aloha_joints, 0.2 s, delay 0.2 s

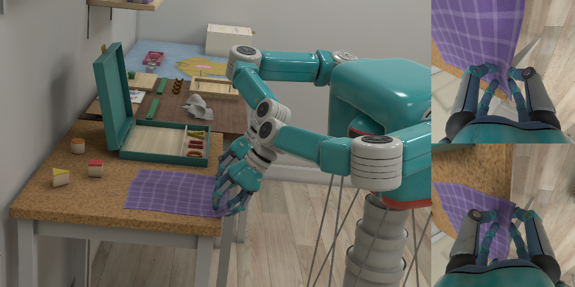R joints 97 25 -85 101 63 -89 -21, 483 -22 12, 46 -13 -88, -41 85 -34, 21, tips 0 -18 123, 17 0 123, 0 17 123, -19 0 123. L joints 84 52 -78 112 -121 69 -67, 534 137 13, 47 -12 -87, -78 -51 -35, 21, tips 0 14 123, 21 0 123, 0 -20 123, -17 0 123. Torso joints 281. Base. Camera 946 1387 634, -27 -90 -33, -96 26 10
[1.461, 0.914, -1.357, 1.946, -2.121, 1.208, -1.168, 0.17, 0.000, 0.014, 0.123, 0.021, 0.000, 0.123, 0.000, -0.020, 0.123, -0.017, 0.000, 0.123, 1.691, 0.437, -1.487, 1.761, 1.104, -1.549, -0.367, 0.17, 0.000, -0.018, 0.123, 0.017, 0.000, 0.123, 0.000, 0.017, 0.123, -0.019, 0.000, 0.123, 0.281, 0.000, 0.000, 0.000]

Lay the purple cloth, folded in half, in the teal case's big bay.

[1.525, 0.849, -1.342, 1.762, -1.831, 1.292, -1.356, 0.05, 0.000, 0.006, 0.123, 0.011, 0.000, 0.124, 0.000, -0.011, 0.123, -0.008, 0.000, 0.124, 1.661, 0.470, -1.396, 1.646, 1.294, -1.510, -0.551, 0.05, 0.000, -0.010, 0.123, 0.008, 0.000, 0.124, 0.000, 0.008, 0.124, -0.009, 0.000, 0.124, 0.281, 0.000, 0.000, 0.000]
